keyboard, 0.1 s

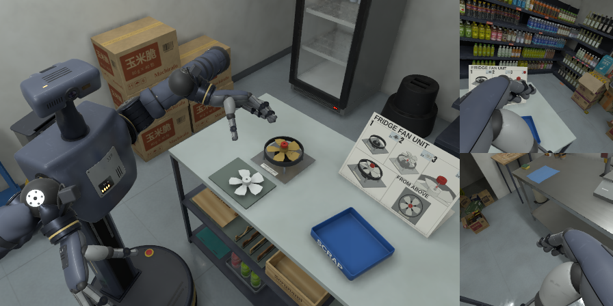R -225 642 320, 75 66 1, -12 16 -98, 96, tips 15 -12 123, 21 106 124, 4 106 125, -13 107 122, -28 104 102. L 40 591 714, 47 54 -69, -86 12 -49, 96, tips 15 12 123, 21 -106 124, 4 -106 125, -13 -107 122, -28 -104 102. Base. Camera 1961, -3 69 72, 100 4 0

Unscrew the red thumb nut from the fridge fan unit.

B 27 1 2.6
